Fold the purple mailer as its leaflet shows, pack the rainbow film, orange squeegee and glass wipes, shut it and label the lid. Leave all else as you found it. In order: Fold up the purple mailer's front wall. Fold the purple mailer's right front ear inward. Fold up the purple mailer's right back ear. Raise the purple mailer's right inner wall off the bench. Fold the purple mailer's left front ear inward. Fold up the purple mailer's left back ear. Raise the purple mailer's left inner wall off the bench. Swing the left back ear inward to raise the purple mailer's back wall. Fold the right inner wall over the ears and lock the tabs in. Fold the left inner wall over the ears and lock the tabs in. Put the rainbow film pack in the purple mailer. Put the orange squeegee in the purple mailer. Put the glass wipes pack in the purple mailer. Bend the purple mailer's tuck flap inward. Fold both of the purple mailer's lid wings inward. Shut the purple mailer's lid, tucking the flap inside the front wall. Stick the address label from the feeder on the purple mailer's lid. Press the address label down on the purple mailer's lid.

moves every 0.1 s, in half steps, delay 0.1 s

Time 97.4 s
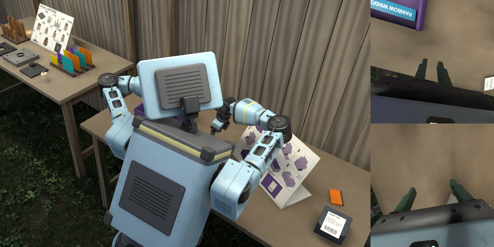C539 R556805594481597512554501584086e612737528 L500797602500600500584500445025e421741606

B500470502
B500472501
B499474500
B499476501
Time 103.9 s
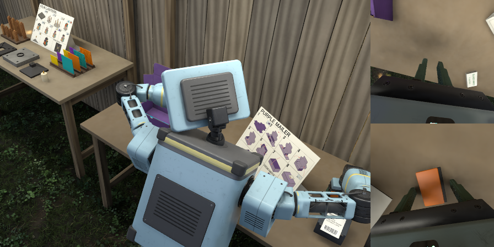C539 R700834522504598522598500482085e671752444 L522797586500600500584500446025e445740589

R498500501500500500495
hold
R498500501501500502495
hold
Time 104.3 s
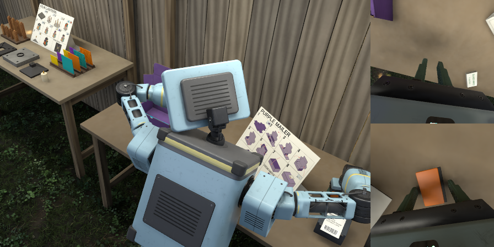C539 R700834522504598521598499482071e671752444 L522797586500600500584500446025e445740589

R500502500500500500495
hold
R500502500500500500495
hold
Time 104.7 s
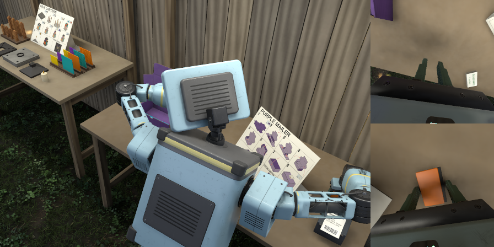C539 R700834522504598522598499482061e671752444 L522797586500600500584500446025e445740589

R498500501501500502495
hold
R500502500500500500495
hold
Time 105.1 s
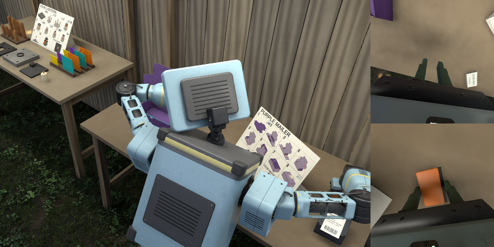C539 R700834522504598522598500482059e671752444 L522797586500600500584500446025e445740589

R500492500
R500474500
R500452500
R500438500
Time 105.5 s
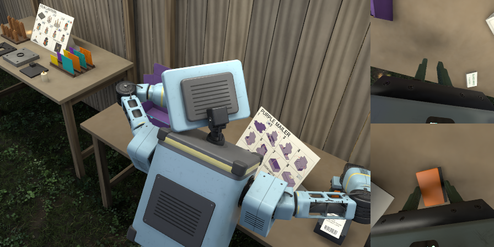C539 R700831522504598522598500482058e671751443 L522797587500600500584500446025e445740589

R500442500
R500456500
R500474500
hold
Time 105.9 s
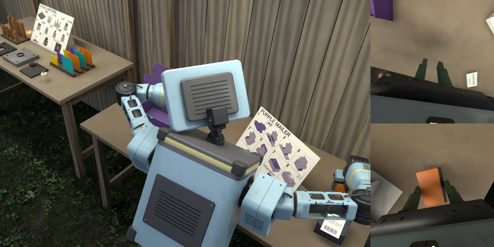C539 R700820522504598522598500482058e671748440 L522797586500600500584500446025e445740589

R501498502
hold
hold
R487458517497502497500
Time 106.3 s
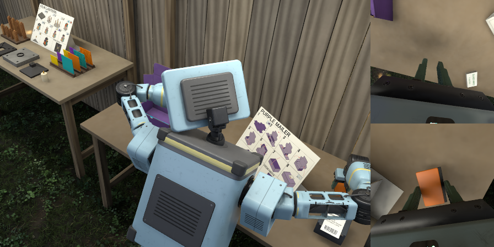C539 R700819522504598522598500482058e671748440 L522797586500600500584500446025e445740589

R473416534494506494500
R466396545491508492500
R466400543492510494500e495454542
R468400542492510494500e491446549
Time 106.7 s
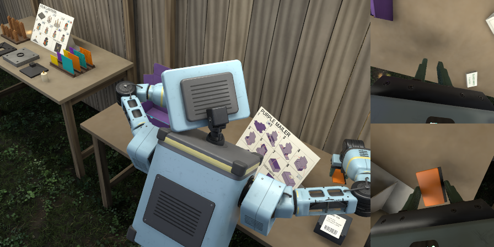C539 R694802530509598517597495478058e671743445 L522797587500600500584500446025e445740589

R468402542491508492500
R466404543491508492500
R466404545494508494500
R466404545494508494500e474446561
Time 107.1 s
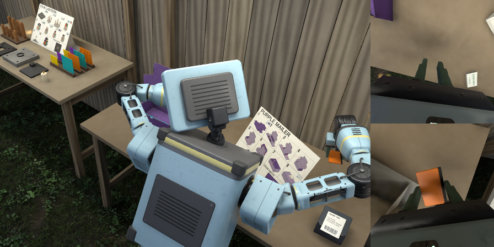C539 R687780539515598510595488472058e668732456 L522797586500600500584500446025e445740589

R464406544494508494500e468444563
R456414538494510494500e468452555
R444428533497508497500e470460544
R416450526503508501500e477468525
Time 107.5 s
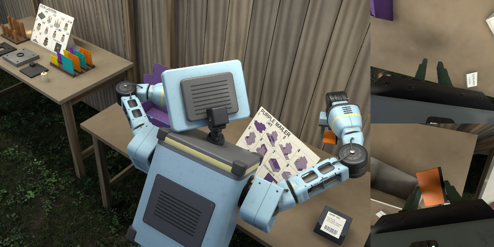C539 R678761548520598505593483466058e662721469 L522797587500600500584500446025e445740589

R390472518508508506500e485476507
R383488503511508509500e495484491
R387494491514508510500e500488481
R392502485514508510500e505500484
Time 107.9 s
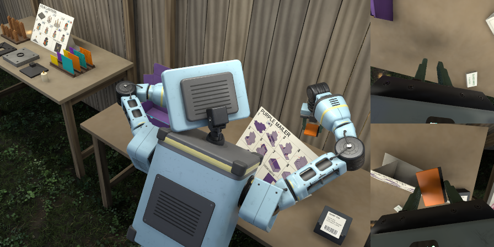C539 R655755551516598510591489459058e658715471 L522797587500600500584500446025e445740589

R392506485514508510500e509512491
R399524487511508509500
R408544489509508508500
R418568494504508505500
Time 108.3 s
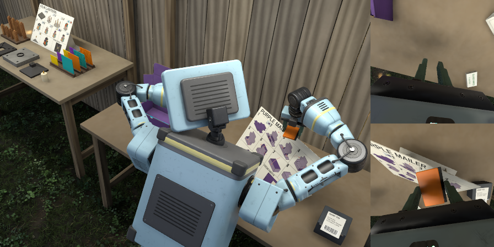C539 R632758548512598519588498453058e659716469 L522797586500600500584500446025e445740589

R429586501501508502500
R436590504500506500500e491516543
R442584504500506500500e489512542
R457564504500506500500e487510538
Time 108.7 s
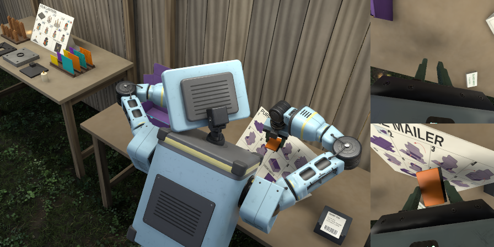C539 R617776548512598519586499448058e658719476 L522797587500600500584500446025e445740589

R474544504e494510525
R488522502
hold
R500500500
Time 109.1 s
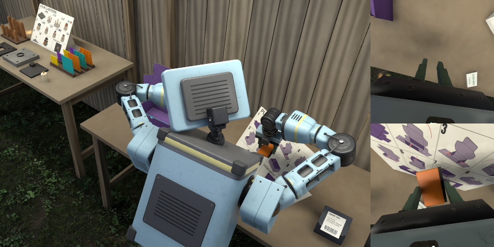C539 R612784549512597519584500447058e656721482 L522797586500600500584500446025e445740589

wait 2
B500501500
B500504500
B500506500
B499508500
B499511500
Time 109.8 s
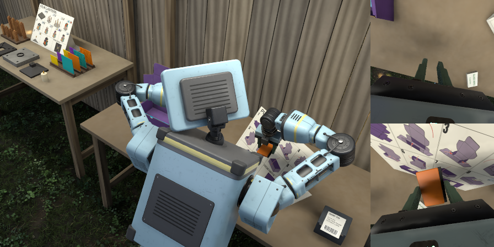C539 R611784549512597519585500447058e655721483 L521797587500600500584500446025e444740590

B499513500
B500515499
B500517499
B499520500
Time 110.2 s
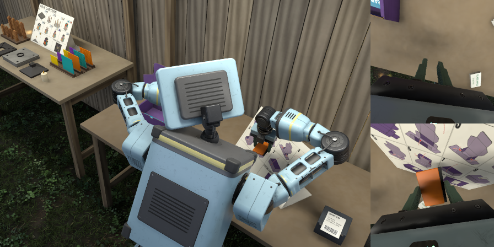C539 R606784552512597519584500447058e650721485 L517797590500600500584500446025e440740592

B499522500
B499524499
B498525499
B498527500
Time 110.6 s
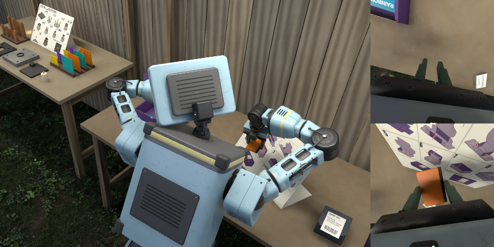C539 R598784556512597519584500446058e642721490 L509797595500600500584500446025e432740597

B499529500
B499531499
B498532499
B498533499
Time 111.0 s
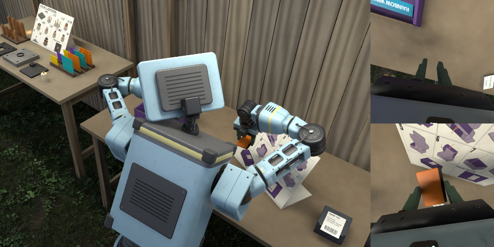C539 R587784563512597519584500446058e631721496 L498797601500600500584500446025e421740604

B498535499
B499536499
B499537499
B498538499
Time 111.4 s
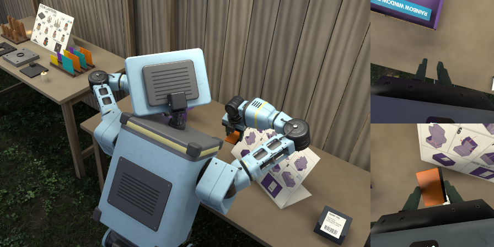C539 R574784570512597519584500446058e618721503 L485797608500600500584500445025e408740611

B498539499
B498539500
B498539500
B498540499
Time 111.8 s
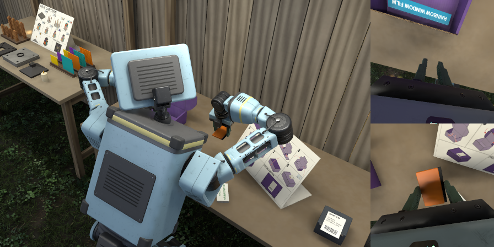C539 R559784578512597519584500446058e604721511 L470797617500600500584500445025e394740620

B498540499
B498540499
B498540499
B498540499
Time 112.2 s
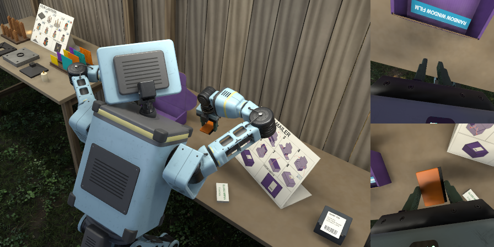C539 R544784587512597518584500446058e588721520 L456797626500600500584500445025e379740629

B498539499
B498538499
B498538499
B498537499
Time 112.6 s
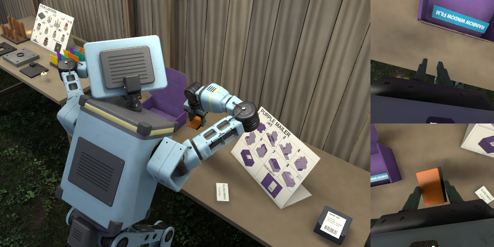C539 R530784595513597518584500445058e573721528 L441797634500600500583500445025e364740638

B499536499
B499535499
B498534500
B498532500
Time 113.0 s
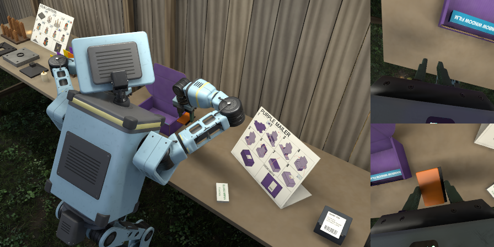C539 R516784603513597518584500445058e560721536 L428797643500600500583500444025e351740646

B498530499
B499529499
R502500499 B499528499
B499526500
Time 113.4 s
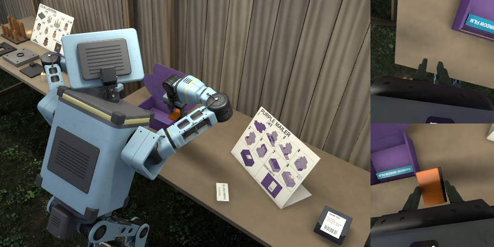C539 R505784610513597518583500445058e548721543 L416797649500600500583500444025e339740653

B499524500
B499521499
B499519499
B499517500
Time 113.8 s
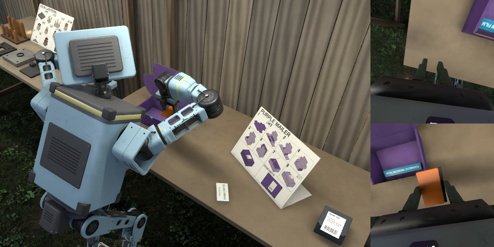C539 R496784615513597518583499445058e539721548 L407797655500600500583500444025e330740659

B499516500
B499513500
B499511500
B500508500
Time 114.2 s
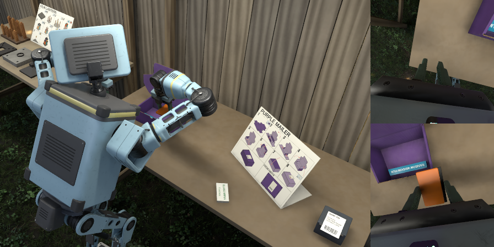C539 R490784619513597518583499445058e533721551 L401797659500600500583500444025e324740662

B500506499
B500504499
hold
hold
